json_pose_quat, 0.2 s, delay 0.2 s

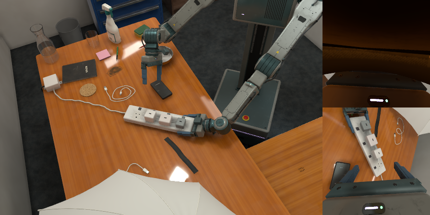R 630 -413 211, 56 15 -81, 82 -25 52, 105. L 714 -228 22, 7 -94 -33, 100 7 0, 94. Camera 1492 95 1282, -53 -30 -79, -38 92 -9
{"right": {"position": [0.630, -0.413, 0.211], "rotation": [0.124, 0.738, 0.601, 0.280], "gripper": 0.105}, "left": {"position": [0.714, -0.228, 0.022], "rotation": [0.426, 0.554, 0.597, -0.395], "gripper": 0.094}}

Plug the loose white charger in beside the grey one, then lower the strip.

{"right": {"position": [0.630, -0.414, 0.211]}, "left": {"position": [0.713, -0.229, 0.014], "rotation": [0.403, 0.572, 0.604, -0.381], "gripper": 0.083}}
